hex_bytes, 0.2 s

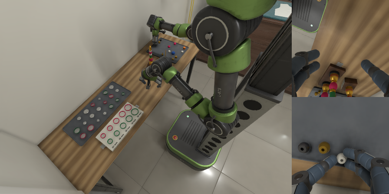R 28 788 1118, 0 100 0, -32 0 -95, 10, tips 0 -14 146, 12 13 147, -12 14 146. L -20 693 574, 6 96 27, -97 0 24, 71, tips 0 45 145, 12 -43 146, -12 -43 147. Base. Camera 1629, -7 82 56, 100 8 0

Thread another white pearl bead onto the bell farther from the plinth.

80481D779800800800F198008008008008008008008008008008008008008008006E7800800800800800800800800800800800800
